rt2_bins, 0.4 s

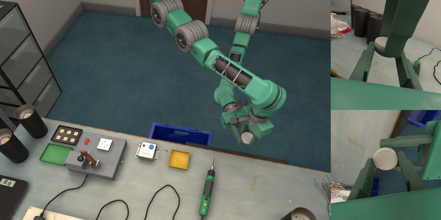R 596 -10 928, 0 0 -100, -98 -20 0, 46. L 604 -11 912, 100 0 0, 0 -100 0, 41. Base. Camera 1014 -416 1751, -60 13 -79, 22 97 -1

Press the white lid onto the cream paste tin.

0 128 128 128 128 128 128 165 127 127 128 128 128 128 175 91 45 136
